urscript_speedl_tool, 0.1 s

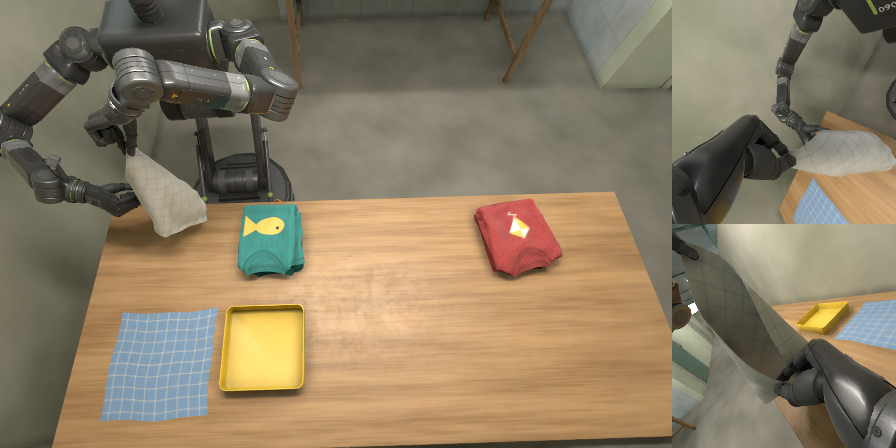R -537 861 507, 75 38 54, 59 0 -81, 0, tips 14 38 125, 17 51 126, 6 45 63, -10 43 56, -22 42 51. L -466 647 481, -12 93 -33, 94 0 -33, 0, tips 20 -42 125, 17 -52 126, 6 -45 63, -10 -43 56, -22 -42 51. Base. Camera 1074, -1 91 42, 100 1 0

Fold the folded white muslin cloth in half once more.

speedl(in_tool([0.021, -0.024, -0.024, -0.15, -0.20, 0.06]), a=5) # right
rq_move(255) # right
set_thumb([0.000, 0.000, 0.000]) # right
set_index([0.000, 0.000, 0.000]) # right
set_middle([0.000, 0.000, 0.000]) # right
set_ring([0.000, 0.000, 0.000]) # right
set_little([0.000, 0.000, 0.000]) # right
speedl(in_tool([-0.022, 0.020, 0.019, -0.08, 0.06, -0.28]), a=5) # left
rq_move(255) # left
set_thumb([0.002, 0.008, 0.009]) # left
set_index([0.006, -0.007, 0.011]) # left
set_middle([0.000, 0.000, 0.000]) # left
set_ring([0.000, 0.000, 0.000]) # left
set_little([0.000, 0.000, 0.000]) # left
set_base([0.000, 0.000, 0.00])
